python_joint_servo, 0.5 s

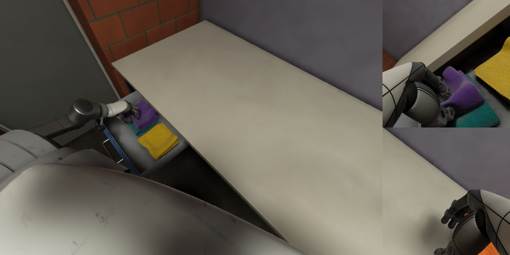R joints 61 128 -92 117 -105 27 -135, 373 -590 1003, 0 0 -100, 91 -41 0, 46, tips 14 20 134, 25 82 135, 6 82 135, -11 82 131. L joints -25 63 -8 93 -64 23 111, 414 495 767, 20 -9 -98, -90 38 -22, 9, tips 17 -42 133, 25 -67 136, 7 -68 136, -12 -65 132. Torso joints 746. Base. Head 25 58. Camera 114 29 1430, 48 22 -85, 42 -91 0
right.servo_j([1.065, 2.226, -1.608, 2.047, -1.833, 0.471, -2.352])
right.gripper.move(0.046)
right.move_thumb(0.014, 0.020, 0.134)
right.move_index(0.025, 0.082, 0.135)
right.move_middle(0.006, 0.082, 0.135)
right.move_ring(-0.011, 0.082, 0.131)
left.servo_j([-0.438, 1.102, -0.135, 1.624, -1.109, 0.394, 1.940])
left.gripper.move(0.009)
left.move_thumb(0.017, -0.042, 0.133)
left.move_index(0.025, -0.067, 0.136)
left.move_middle(0.007, -0.068, 0.136)
left.move_ring(-0.012, -0.065, 0.132)
torso.move(0.746)
base.move(0.000, 0.000, 0.000)
head.move(0.435, 1.011)

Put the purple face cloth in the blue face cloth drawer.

right.servo_j([1.065, 2.227, -1.608, 2.048, -1.832, 0.470, -2.353])
right.gripper.move(0.045)
right.move_thumb(0.013, 0.021, 0.134)
left.servo_j([-0.417, 1.172, -0.207, 1.626, -1.148, 0.361, 2.030])
left.gripper.move(0.000)
left.move_thumb(0.017, -0.052, 0.129)
left.move_index(0.024, -0.058, 0.133)
left.move_middle(0.006, -0.063, 0.133)
left.move_ring(-0.012, -0.063, 0.131)
head.move(0.434, 1.011)
